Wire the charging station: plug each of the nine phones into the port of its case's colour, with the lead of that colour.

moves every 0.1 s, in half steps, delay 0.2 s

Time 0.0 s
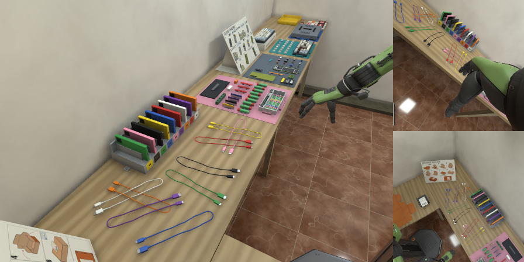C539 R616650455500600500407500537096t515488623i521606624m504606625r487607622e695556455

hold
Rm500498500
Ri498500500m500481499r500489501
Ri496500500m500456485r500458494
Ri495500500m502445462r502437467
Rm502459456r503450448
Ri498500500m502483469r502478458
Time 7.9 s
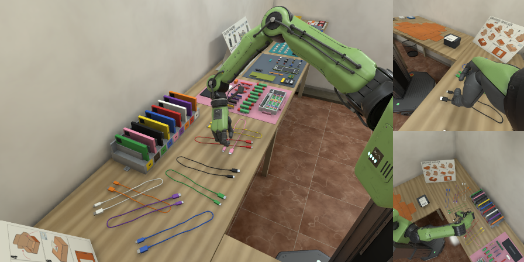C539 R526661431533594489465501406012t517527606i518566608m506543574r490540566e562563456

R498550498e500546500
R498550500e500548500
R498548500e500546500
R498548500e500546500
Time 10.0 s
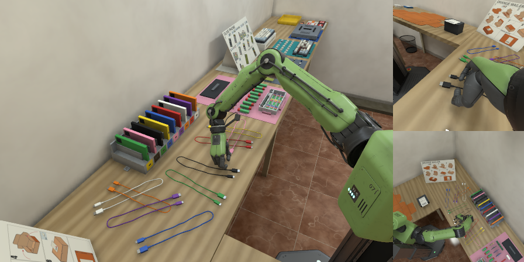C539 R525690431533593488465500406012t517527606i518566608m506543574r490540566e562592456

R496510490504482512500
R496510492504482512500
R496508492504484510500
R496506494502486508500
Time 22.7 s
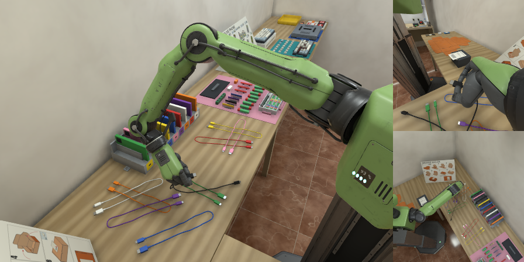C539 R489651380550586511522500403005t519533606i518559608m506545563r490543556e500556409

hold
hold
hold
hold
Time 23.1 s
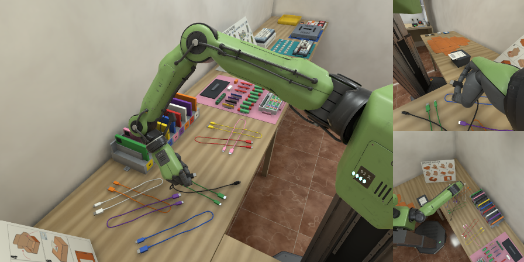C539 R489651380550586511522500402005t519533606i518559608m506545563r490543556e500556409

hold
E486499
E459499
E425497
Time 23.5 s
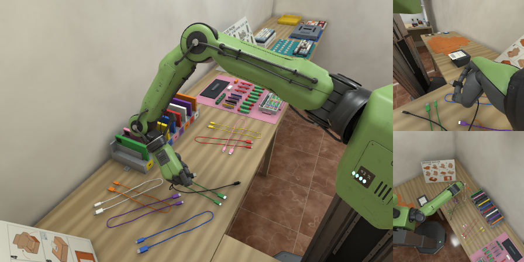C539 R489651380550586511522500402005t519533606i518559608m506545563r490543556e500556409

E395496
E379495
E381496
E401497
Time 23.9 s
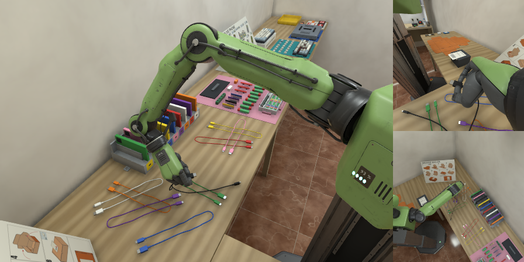C539 R488651380550586511522500402005t519533606i518559608m506545563r490543556e500556409

Rt501508497 E435498
hold
hold
hold
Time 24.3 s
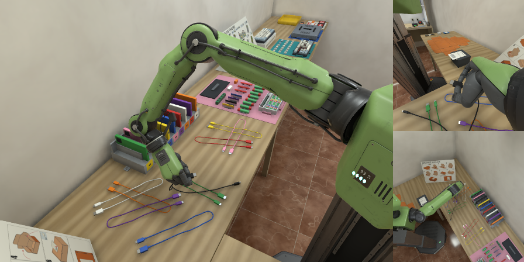C539 R489651380550586511522500402005t519533607i518559608m506545563r490543556e500556409

hold
hold
hold
R498504507498510501500
R494508515497524503500
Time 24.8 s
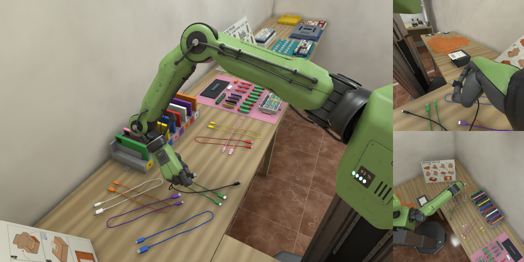C539 R489651380550586511522500402005t519532607i518559608m506545563r490543556e500556409

R493514523493536504500
R491518530491546503500
R490522533490552501500
R488524534489554499500
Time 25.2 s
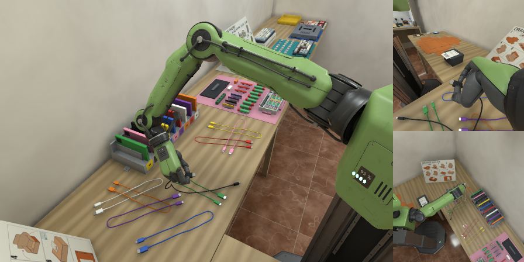C539 R487654384548587496499496400005t519532607i518559608m506545563r490543556e506560421

R487526536490554497500
R486528539491554492500
R485528541492556490500
R483530544494554487500
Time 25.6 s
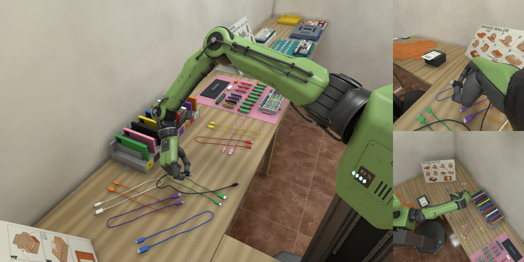C539 R484659391544585472461490409005t519532607i518559608m506545563r490543556e518570437

R484532546493554486500
R483534544493554486500
R478542529497552492500
R470550510508550499500
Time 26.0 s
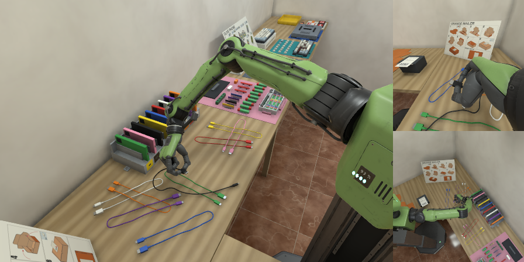C539 R481665399537579451428491431005t519532607i518559608m506545563r490543556e530581446

R463554490519546506500t500509496i502490494
R461552480529544511500t500511495i502488493
R465544478532542514500t501513494i503487492
R473534484535540515500t500515493i503485491
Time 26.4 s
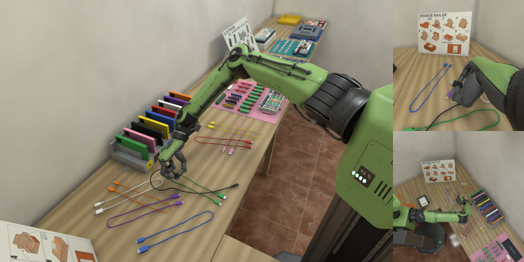C539 R473676399518585450409495459005t519532607i518559608m506545563r490543556e535587448

R481522494535540515500t501517491i503483489
R488512502535542515500t502518490i499482488
R498500507534542514500t502514493i501485491
R509490514534542514500t501510495i502490494m500500499r500501499
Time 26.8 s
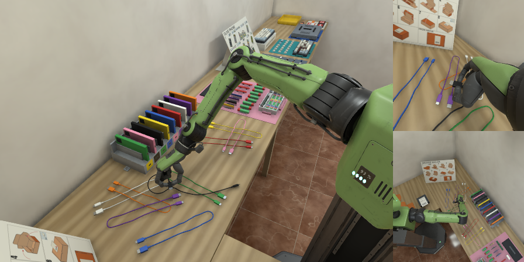C539 R468681398496595470402492485004t519533607i518559608m506545563r490543556e536588449

R518480521536542513500
R526470527534542514500t501512493i502488492
R536458532534542512500t501514492i503486491
R540456537529544511500t501516491i502485490r500499501
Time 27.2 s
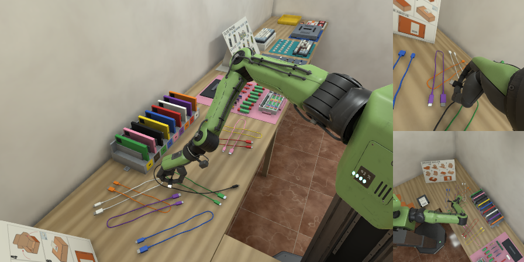C539 R471678402482598497402483511004t519532607i519559608m506545562r490544555e538590449

R527474541512546511500t502518490i501483488m500500501
R509500545491550511500
R495514546479550513500t501517491i503484490
R488520540474548515500t500512493i502488493m500500499r500501499
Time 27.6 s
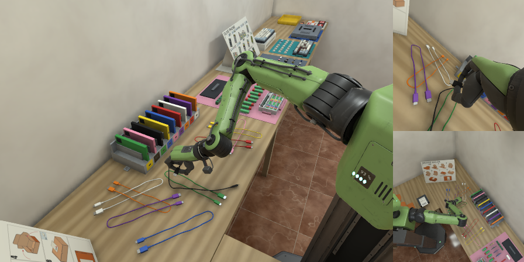C539 R476673410477596512412474540004t520532607i518558608m506545563r490543556e543596450

R488518534474548515500t500509496i502492496
R489518529476548517500
R490516527480550515500i502492495
R490516527481552513500i501491495m500500501r500499501
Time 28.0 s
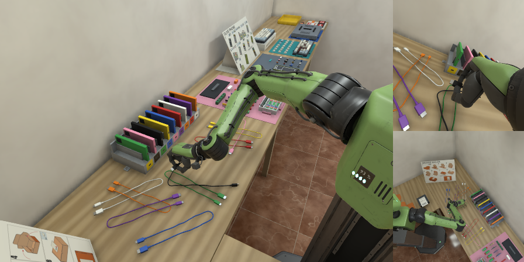C539 R473677418467595503439476575004t520532607i519559608m506545562r490544555e551609449

R491514524483552512500
R491512524485552512500
R491512522488554508500
R493514522489556506500
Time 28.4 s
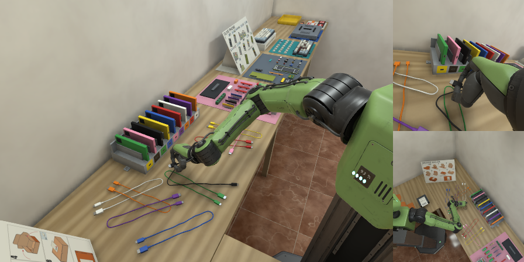C539 R471680422462592505468482593004t520532607i518559608m506545563r490543556e554624442

R493514522491556503500
R493514522492556503500
R491518524492554503500
R490520527493554504500
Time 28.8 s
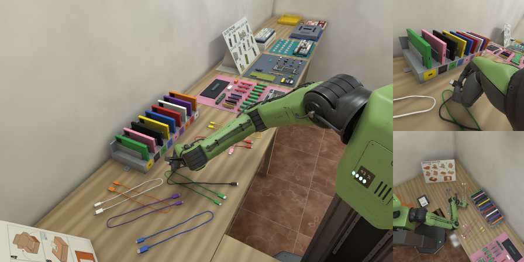C539 R469684428463592515513489599004t520532607i518558608m506545563r490543556e550635432

R489520529495550504500
R490516527497544503500
R492514520498534501500
R496510514498526501500
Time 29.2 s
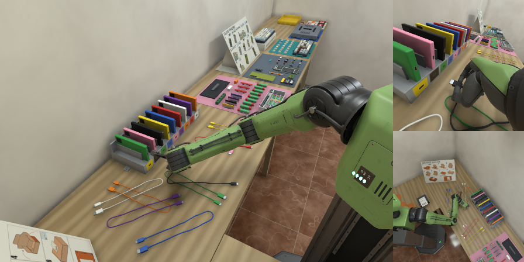C539 R468688433467591523543493590004t520532607i518558608m506545563r490543556e542640422

R500504506500514500500
R501500502
R500498500500500500500
hold
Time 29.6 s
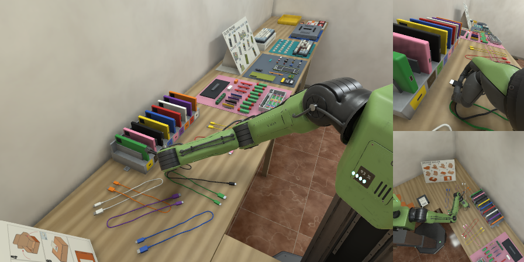C539 R467689435470592526553493584004t520532607i518558608m506545563r490543556e539640419

hold
hold
hold
hold
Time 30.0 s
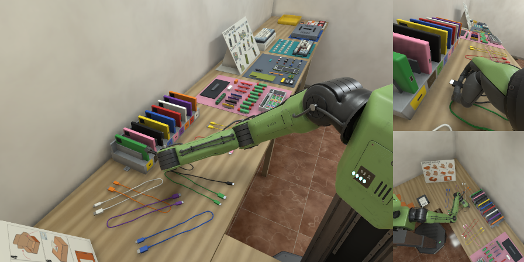C539 R467689435470592526553493584004t520532607i518558608m506545563r490543556e539640419

hold
R500500500
hold
hold
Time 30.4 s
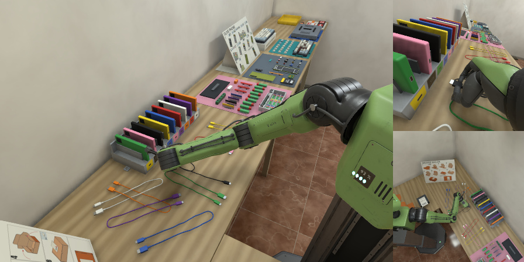C539 R467689435470592526553493584004t520532607i518558608m506545563r490543556e539640419

R487504506500492500500
R475508515497486499500t499509495
R467508520497484497500
R466508518497484497500
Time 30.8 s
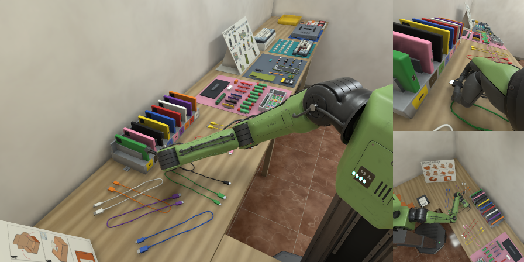C539 R465690436469592524549494587004t520532607i518559608m506545563r490543556e538640420

R469504515497488499500
R477502512
R482500508
R487498506498500501500
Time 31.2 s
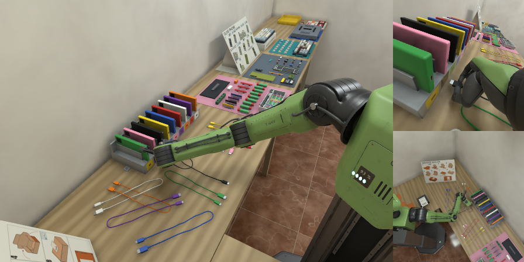C539 R458691440469593520542495591004t519532607i518559608m506545563r490543556e535639419

R491498505
R495498504
R497500503
R496500501
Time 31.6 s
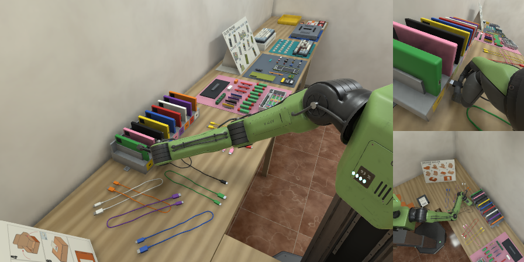C539 R456691441468593519542495591005t519532607i518559608m506545563r490543556e533638418

R496498501
R496498501t500510495
Rt500512494i502489494
Rt501513493i503487492
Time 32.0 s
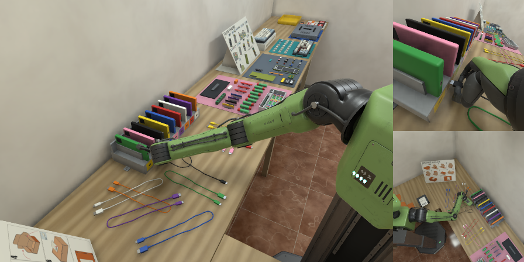C539 R456691441468593519542496591004t518533607i518559608m506545563r490543556e533638418

Rt502515492i503485491
Rt502517491i503484490
Rt502518490i501482488
hold
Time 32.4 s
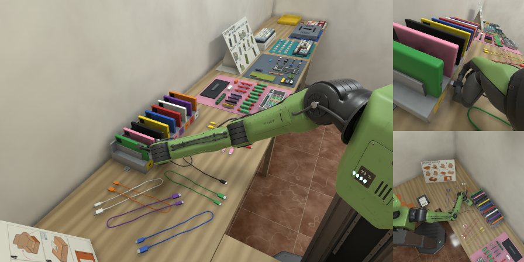C539 R456691441468593519542496591004t518533606i520559608m506545563r490543556e533638418

hold
R496500499498502501500t503521487i504480486
R496502499498506501500t503523485i504478484
R493500498497510499500
